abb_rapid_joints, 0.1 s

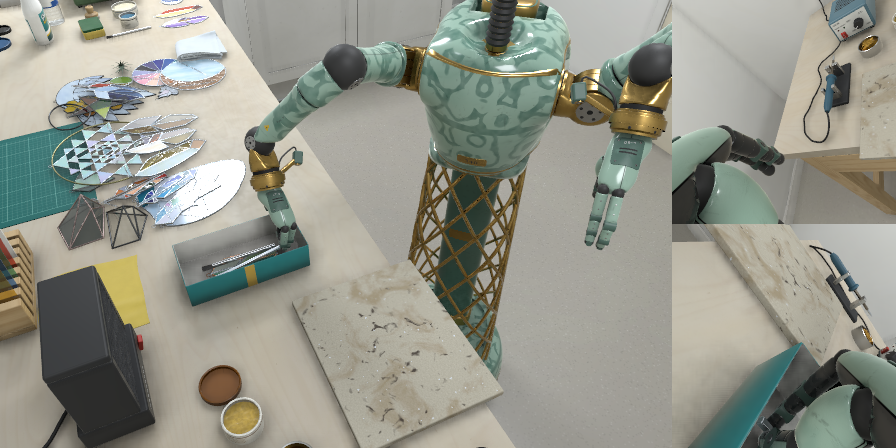R joints 120 3 -44 99 -85 66 34, 415 -297 27, 8 -8 -99, 70 71 0, 0, tips 12 32 104, 14 45 105, 6 37 57. L joints 171 34 27 102 -55 -54 36, 419 202 266, 0 0 -100, -100 0 0, 81, tips 13 10 103, 18 -89 104, 3 -89 105. Torso joints 711. Camera 1049 78 791, -66 -27 -70, -36 93 -3
T_ROB_R: MoveAbsJ [119.9,3.4,-43.5,99.1,-85.2,65.5,34.1], vmax, fine, tool0;
T_ROB_R: g_MoveTo 0.0;
T_ROB_R: Set_thumb [11.8,31.7,104.4];
T_ROB_R: Set_index [13.9,44.5,105.0];
T_ROB_R: Set_middle [5.6,36.5,56.9];
T_ROB_L: MoveAbsJ [170.7,33.9,26.6,101.6,-55.3,-54.5,35.8], vmax, fine, tool0;
T_ROB_L: g_MoveTo 80.6;
T_ROB_L: Set_thumb [12.7,10.3,103.3];
T_ROB_L: Set_index [17.8,-89.0,104.3];
T_ROB_L: Set_middle [3.5,-89.5,105.3];
Set_torso [711.3];

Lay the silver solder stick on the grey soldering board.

T_ROB_R: MoveAbsJ [123.5,1.8,-44.9,101.8,-85.6,65.7,33.4], vmax, fine, tool0;
T_ROB_R: Set_thumb [14.8,48.3,98.0];
T_ROB_R: Set_index [16.7,30.1,98.6];
T_ROB_R: Set_middle [5.5,36.5,55.3];
T_ROB_L: MoveAbsJ [171.1,34.1,26.5,102.0,-55.3,-54.5,36.0], vmax, fine, tool0;
